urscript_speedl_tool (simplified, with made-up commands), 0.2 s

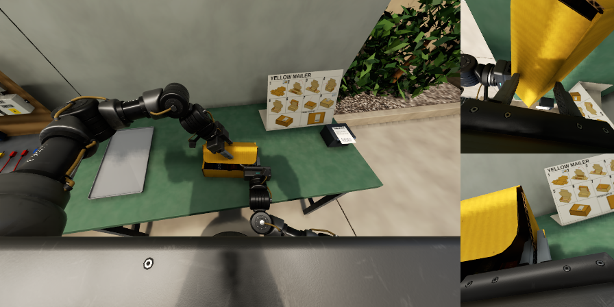R 115 587 388, 3 2 100, 100 -1 -3, 3. L -2 518 371, 53 85 5, -2 -4 100, 63. Base. Head 0 56. Camera 699, 0 83 56, 100 0 0

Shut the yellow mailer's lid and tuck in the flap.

right: speedl(in_tool([0.000, 0.000, 0.000, 0.00, 0.00, 0.00]), a=5)
right: rq_move(244)
left: speedl(in_tool([0.006, 0.007, 0.008, -0.47, -0.02, 0.31]), a=5)
left: rq_move(144)
set_base([0.000, 0.000, 0.00])
set_head([0.00, 0.00])
